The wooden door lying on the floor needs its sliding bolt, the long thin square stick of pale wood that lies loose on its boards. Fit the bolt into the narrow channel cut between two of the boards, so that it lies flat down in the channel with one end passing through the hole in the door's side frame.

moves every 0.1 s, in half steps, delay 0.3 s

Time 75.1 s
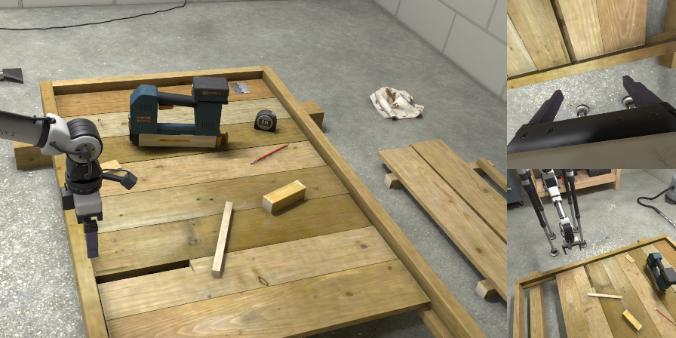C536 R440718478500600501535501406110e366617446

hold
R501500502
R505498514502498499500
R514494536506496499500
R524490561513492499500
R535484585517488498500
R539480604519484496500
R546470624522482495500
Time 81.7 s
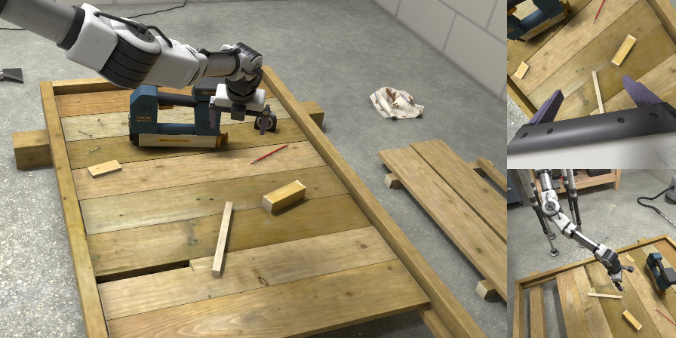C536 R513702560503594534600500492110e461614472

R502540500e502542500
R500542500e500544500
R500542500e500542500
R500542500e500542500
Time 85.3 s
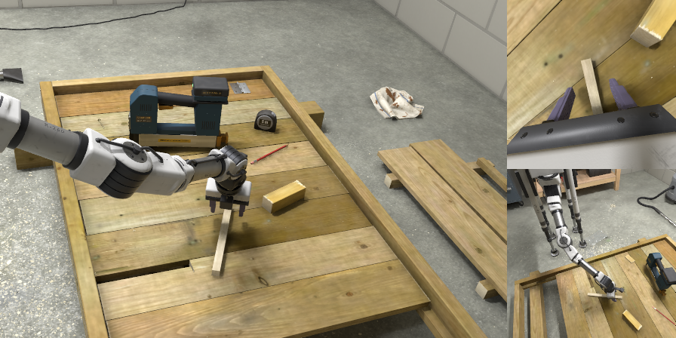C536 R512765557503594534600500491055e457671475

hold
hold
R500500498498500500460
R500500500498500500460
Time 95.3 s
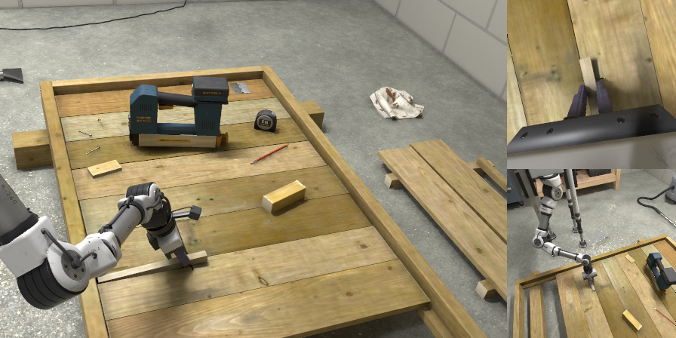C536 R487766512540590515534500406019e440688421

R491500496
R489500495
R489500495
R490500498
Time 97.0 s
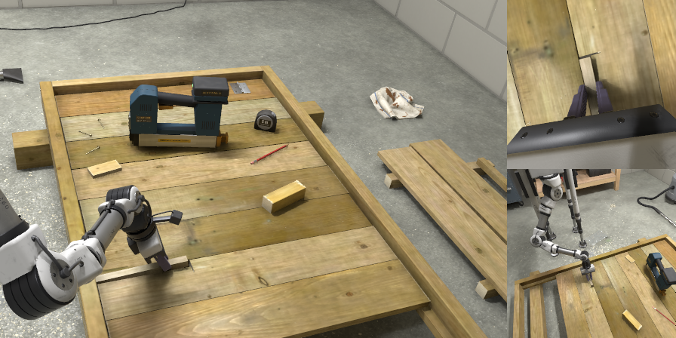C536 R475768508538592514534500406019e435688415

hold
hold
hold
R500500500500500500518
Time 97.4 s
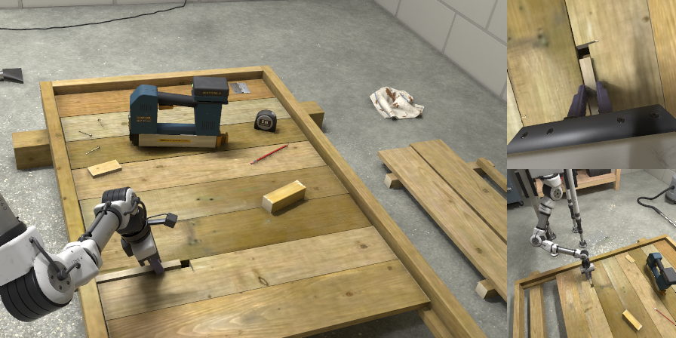C536 R472769507535593512534499406019e435689415

hold
hold
hold
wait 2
R500498500500500500503
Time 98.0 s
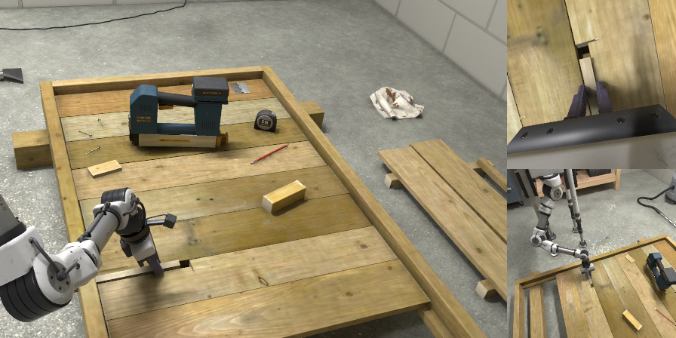C536 R472769507535593512534499406036e435689415

R500484500
R500464500500500500507
R500444498
R500432500500500500505e516478485
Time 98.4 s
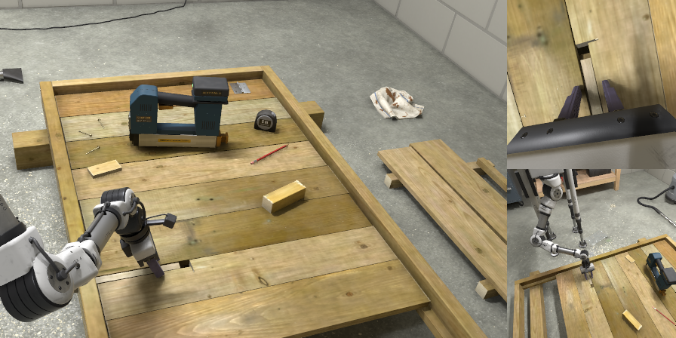C536 R472767507535593512534499406046e435688414

R502430499
R500434500500500502503
R500446500
R500458500
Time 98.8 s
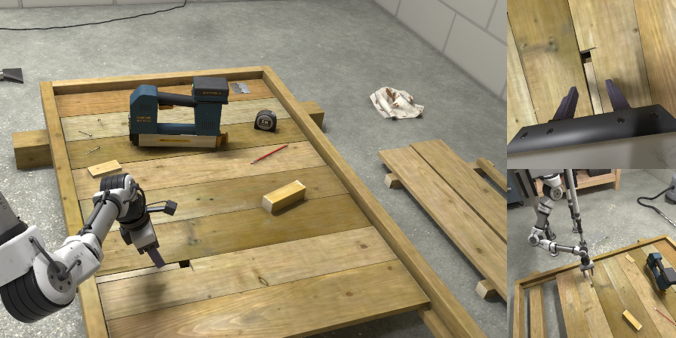C536 R472754506535593512534499406055e437685412

R500476500
hold
hold
hold
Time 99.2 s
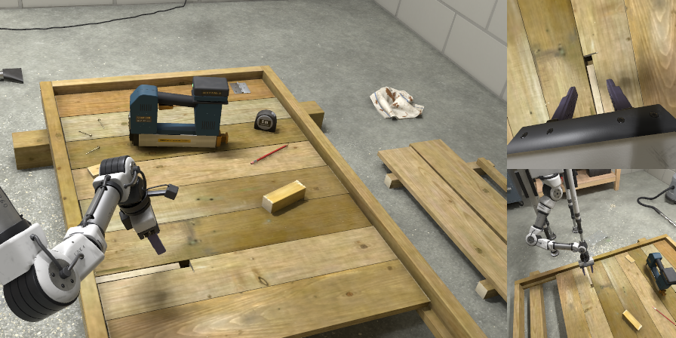C536 R472747506535593512534500406054e438683410

hold
hold
hold
hold
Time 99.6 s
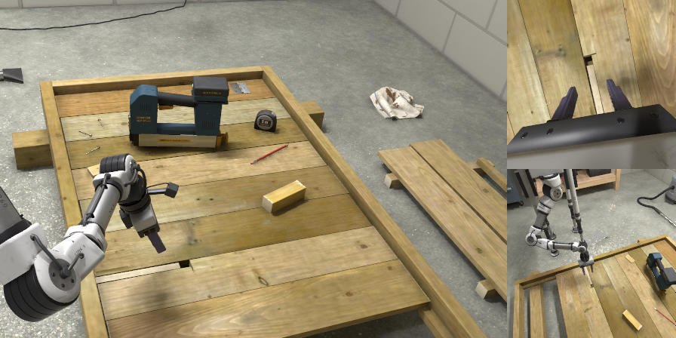C536 R472747506535593512534500406054e439683410

hold
hold
hold
hold
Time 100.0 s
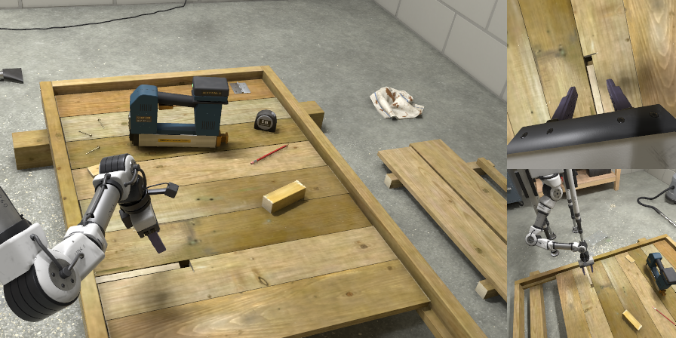C536 R472747506535593512534500406054e438683410

hold
hold
hold
hold
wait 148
done
